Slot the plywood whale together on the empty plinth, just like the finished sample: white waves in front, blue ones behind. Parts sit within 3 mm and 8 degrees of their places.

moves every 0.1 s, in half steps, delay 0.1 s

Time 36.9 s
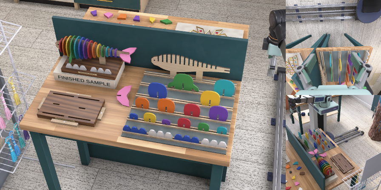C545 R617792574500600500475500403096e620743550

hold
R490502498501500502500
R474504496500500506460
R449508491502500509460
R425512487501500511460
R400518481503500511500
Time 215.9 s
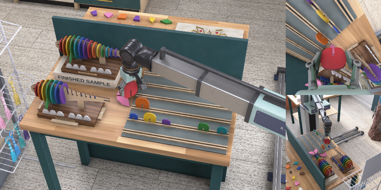C545 R477814570492599514416500446068e503759549

R372468517500454502500
R374468517500452500500
R372468515500452500500
R372468515500452500500
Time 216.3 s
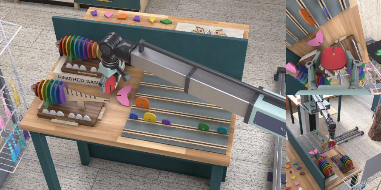C545 R456809573488599511433500426068e484754554

R372466515500454502500
R374466517500454502500
R372468515500458502500
R374474516502462500500
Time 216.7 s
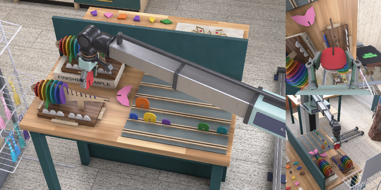C545 R433802575485599506458499409068e465749559

R385488514502470500500
R400504512500480500500
R434520508500488502500
R462528505
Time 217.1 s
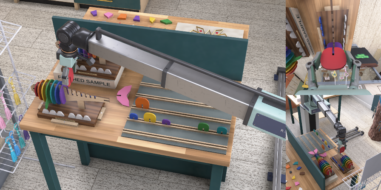C545 R416800577485599504473500404068e446747563

R487526501
R498518500
R500510500
hold
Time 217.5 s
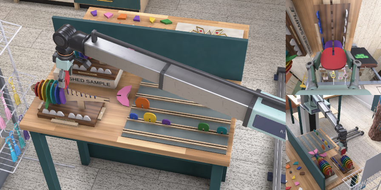C545 R411805578484599504475500403068e442750564

hold
hold
R502506500
R502512500500500498500
R502524500
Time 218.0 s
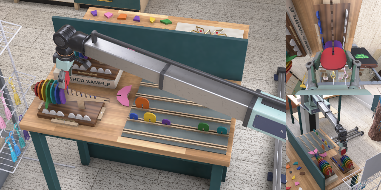C545 R411805578484599504475500403068e442751564

R502532500
R500538498
R500540498
R500544500
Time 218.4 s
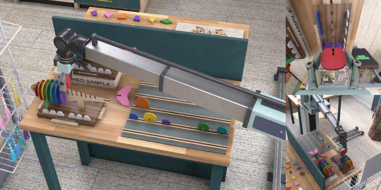C545 R411810578484599504475500403068e442755564

R498546501
R498540501
R500532500
R504522499
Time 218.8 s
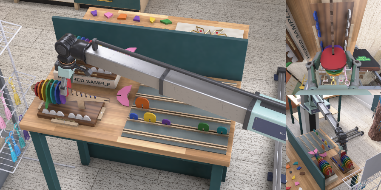C545 R411816578485599504475500403068e442760564

R507514498
R502512500
R496514501
R493516502
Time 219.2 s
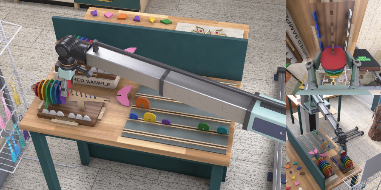C545 R411817578484599504475500403068e442762564

hold
hold
hold
R498516500
R500526500
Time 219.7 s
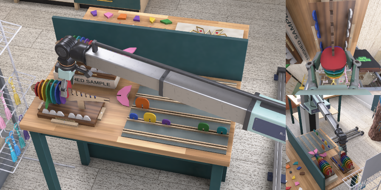C545 R411818578485599504475500403068e442763564

R500536500
R500538500
R500536500
R500534500
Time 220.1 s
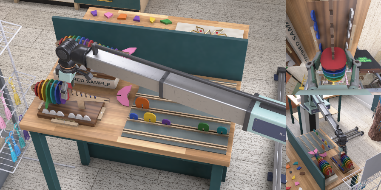C545 R411821578484599504475500403068e442766564

R500528500
R500522500
R500516500
hold
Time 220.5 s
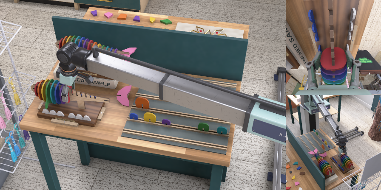C545 R411825578484599504475500403068e442769564

hold
hold
hold
R500500500
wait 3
R500500500500500500513
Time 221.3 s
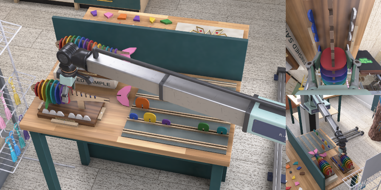C545 R411826578484599504475500403068e442770564

hold
hold
hold
hold
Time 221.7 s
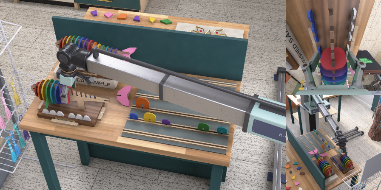C545 R411826578484599504475500403081e442770564

hold
R500488500
R500474500
R500452500
R504440501500498500500
R518440501500490500500
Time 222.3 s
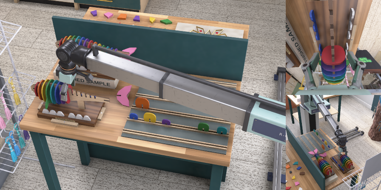C545 R411821578484599504475500403081e442767564

R537448499500480500492
R556466498500468500500
R567480496500460500500
R573494498500456500500
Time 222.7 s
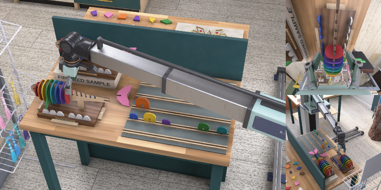C545 R417813578484599502487500401073e447759565

R575502496500454500500
R573506496500454500500
R575506496500454500500
R575506498500454500500
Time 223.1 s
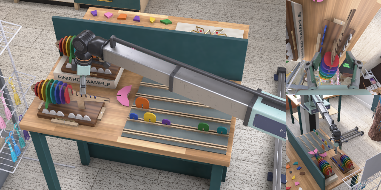C545 R429813577484599498513500401073e459758566

R575506498500452500500
R573506498500452500500
R573506496500454500500
R575506498500454498500
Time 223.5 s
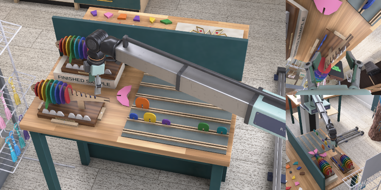C545 R441814577485599494539500408073e470759567

R575506496500454498500
R575508496500454498500
R575508496498454500500
R575506498498454500500
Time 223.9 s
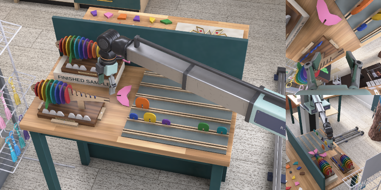C545 R454815576487599491562500421073e480760568

R575506498498454500500
R573506498500454500500
R575508496500454500500
R575508498500452500500
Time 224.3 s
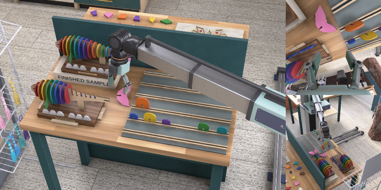C545 R466816576490599487580500440073e491761569

R575508498500454500500
R573510498500456500500
R573514498500462500500
R569524497500470500500
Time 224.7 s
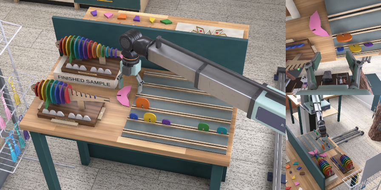C545 R478818575494599485593500463073e500762569

R563534497500480498500
R544540499500488498500
R525538500
R510528501
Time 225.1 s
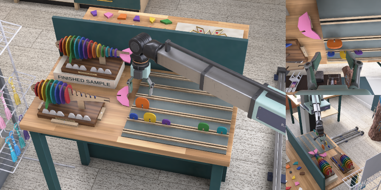C545 R487822575496599484596500474073e509767568

R502518500
R500510500
hold
R500502500
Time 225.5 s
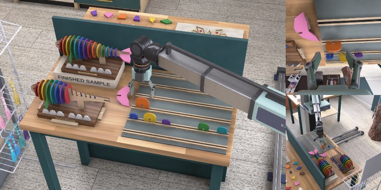C545 R488826575496599484597500475073e510770568

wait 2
R500514500
R500530500
R500542500
R500546500
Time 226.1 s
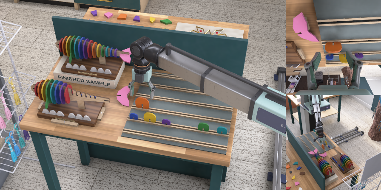C545 R488828575496599484597500475073e510772568

R500546500
R500546500
R500540500
R500532500
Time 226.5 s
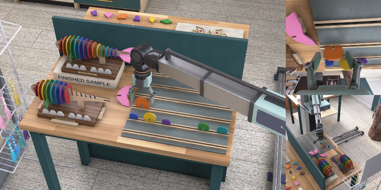C545 R488836575496599484597500475073e510779568

R500520498502498500500
hold
hold
R502500500500500500460
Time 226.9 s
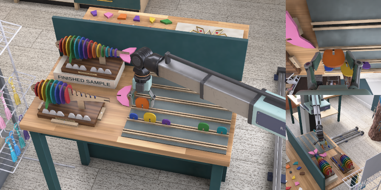C545 R488840575496599485597500475073e510782568

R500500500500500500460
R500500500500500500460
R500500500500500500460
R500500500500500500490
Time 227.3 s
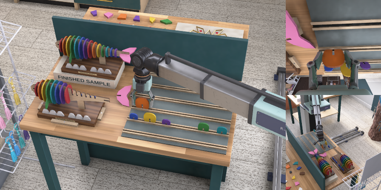C545 R489840575496599485597500475060e510782568

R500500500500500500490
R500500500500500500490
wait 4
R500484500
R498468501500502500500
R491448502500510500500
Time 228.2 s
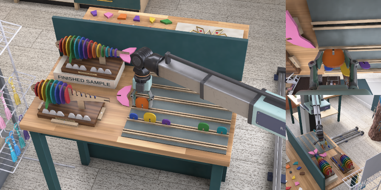C545 R488839575496599485597500475059e510782568

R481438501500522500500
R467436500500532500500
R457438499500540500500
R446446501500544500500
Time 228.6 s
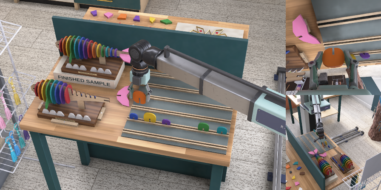C545 R485829575494599486593500464060e508774568

R440450501500546500500
R435456502500546500500
R432460501500546500500
R431462503500546500500
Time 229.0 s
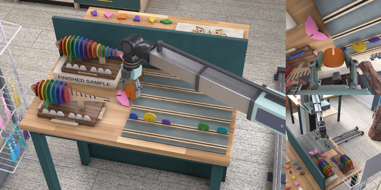C545 R475821575491599488581500441059e501766567

R430466501500548500500
R428470500500548500500
R428472500500546500500
R427472502500546502500
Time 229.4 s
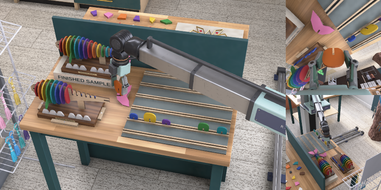C545 R464816576489599490562500421059e492761567

R427474502500546502500
R425474502500546500500
R425476502500546500500
R425476504500546500500
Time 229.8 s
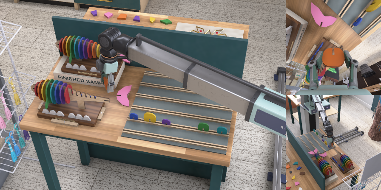C545 R452811576486599494539500408059e482757566

R425476502500546500500
R425474502500546500500
R427474502500546500500
R427474502500548500500
